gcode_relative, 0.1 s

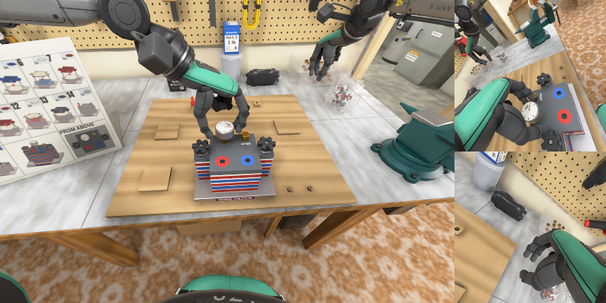R 683 -252 145, 0 0 -100, 99 11 0, 22, tips 15 28 125, 24 66 126, 6 66 125, -10 40 66, -21 39 60. L 386 29 159, -8 -6 -100, -41 91 -2, 45, tips 15 -17 124, 24 -77 125, 6 -77 125, -10 -40 66, -21 -39 59. Base. Head 3 44. Camera 115 5 394, 66 4 -75, 5 -100 0

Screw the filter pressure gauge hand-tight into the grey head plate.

T1 G91 G1 X0.0 Y0.0 Z0.0 A0.0 B0.0 C0.0 S22.7
T2 G91 G1 X-0.9 Y-0.9 Z-0.1 A0.1 B0.0 C8.6 S45.2
